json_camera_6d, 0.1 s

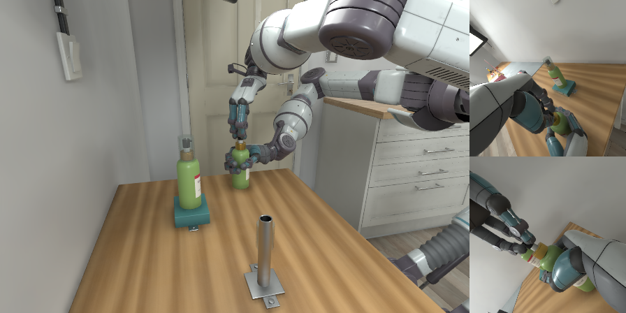R 15 28 813, -18 38 -91, -98 -1 19, 2, tips 22 47 150, 30 74 151, 6 64 152. L 19 -73 822, -2 96 29, 32 -27 91, 4, tips 21 -45 153, 35 -68 155, 8 -70 153. Camera 390, -1 -94 -34
{"right": {"position": [0.015, 0.028, 0.813], "rotation": [-0.063, -0.924, -0.378, -0.981, -0.011, 0.191], "gripper": 0.002, "thumb": [0.022, 0.047, 0.150], "index": [0.030, 0.074, 0.151], "middle": [0.006, 0.064, 0.152]}, "left": {"position": [0.019, -0.073, 0.822], "rotation": [-0.946, -0.115, 0.302, 0.322, -0.271, 0.907], "gripper": 0.004, "thumb": [0.021, -0.045, 0.153], "index": [0.035, -0.068, 0.155], "middle": [0.008, -0.070, 0.153]}}

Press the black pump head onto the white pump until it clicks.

{"right": {"position": [0.015, 0.029, 0.813], "rotation": [-0.059, -0.923, -0.380, -0.981, -0.017, 0.192], "gripper": 0.000, "thumb": [0.022, 0.065, 0.144], "index": [0.029, 0.063, 0.148], "middle": [0.007, 0.061, 0.151]}, "left": {"position": [0.017, -0.076, 0.820], "rotation": [-0.946, -0.111, 0.304, 0.323, -0.271, 0.907], "gripper": 0.000, "thumb": [0.024, -0.071, 0.143], "index": [0.031, -0.054, 0.149], "middle": [0.008, -0.060, 0.148]}}
